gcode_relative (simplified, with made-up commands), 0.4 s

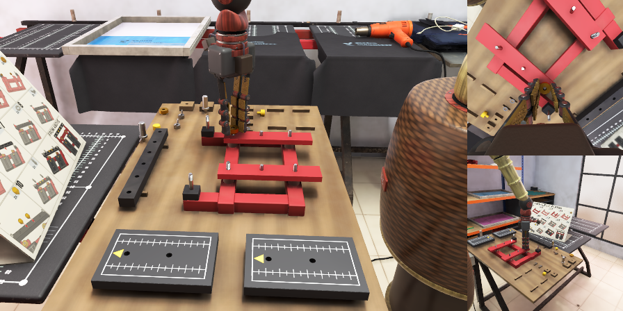R 539 -38 96, 0 0 -100, 59 80 0, 25. Camera 370 729 461, 18 -85 -50, -98 -21 -1

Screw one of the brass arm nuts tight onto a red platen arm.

G91 G1 X-0.7 Y-0.5 Z-0.3 A-0.1 B0.0 C-48.1 S16.4
